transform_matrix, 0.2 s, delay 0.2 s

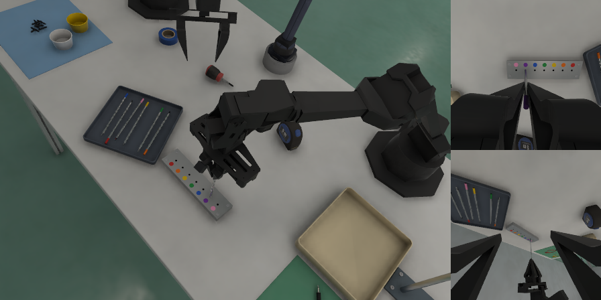R 307 -72 170, 41 40 -82, -70 71 -1, 66. L 505 146 131, 0 -1 -100, -18 -98 1, 4. Camera 785 295 713, -48 -25 -84, -63 77 14
right matrix: -0.576 -0.704 0.415 0.307 -0.577 0.710 0.403 -0.072 -0.578 -0.007 -0.816 0.170; gripper: 0.066
left matrix: 0.984 -0.177 0.003 0.505 -0.177 -0.984 -0.009 0.146 0.005 0.009 -1.000 0.131; gripper: 0.004

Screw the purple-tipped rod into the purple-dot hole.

right matrix: -0.576 -0.705 0.414 0.307 -0.579 0.709 0.402 -0.072 -0.577 -0.008 -0.817 0.170
left matrix: 0.937 -0.350 0.001 0.505 -0.350 -0.937 -0.009 0.146 0.004 0.008 -1.000 0.131; gripper: 0.019
